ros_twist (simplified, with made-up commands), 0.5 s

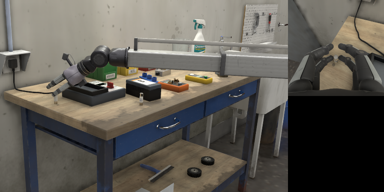R 746 -1090 61, 36 -72 -60, -89 -45 0, 11, tips 18 -13 147, 18 14 147, -18 15 147, -18 -15 146. Camera 1576 50 453, -74 -61 -29, -64 77 3

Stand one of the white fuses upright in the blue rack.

twist: {linear: {x: 0.000, y: 0.000, z: 0.000}, angular: {x: 0.00, y: 0.00, z: 0.00}}
gripper: {position: 0.000}
thumb: {thumb_x: 0.000, thumb_y: 0.012, thumb_z: 0.000}
index: {index_x: 0.000, index_y: -0.014, index_z: 0.000}
middle: {middle_x: 0.000, middle_y: 0.003, middle_z: -0.001}
ring: {ring_x: 0.000, ring_y: -0.004, ring_z: 0.000}
